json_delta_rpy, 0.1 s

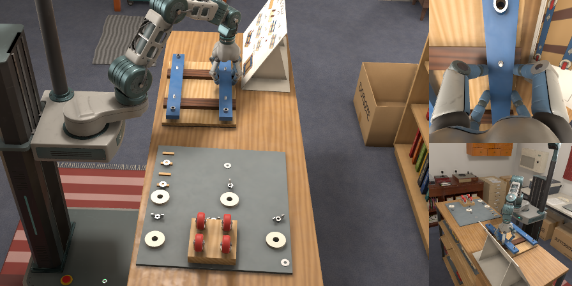R 537 334 53, -1 -1 -100, 71 -70 0, 66, tips 0 -42 157, 43 0 157, 0 43 157, -42 0 157. Base. Camera 496 -1463 1308, 0 75 -67, 100 2 2

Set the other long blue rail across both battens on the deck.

{"arm": {"position": {"x": -0.3, "y": -0.1, "z": -0.2}, "grip": 0.46, "thumb": {"thumb_x": 0.0, "thumb_y": -6.9, "thumb_z": 0.8}, "index": {"index_x": 8.9, "index_y": 0.0, "index_z": 1.2}, "middle": {"middle_x": -0.5, "middle_y": 8.9, "middle_z": 1.2}, "ring": {"ring_x": -8.9, "ring_y": 0.0, "ring_z": 1.3}}}
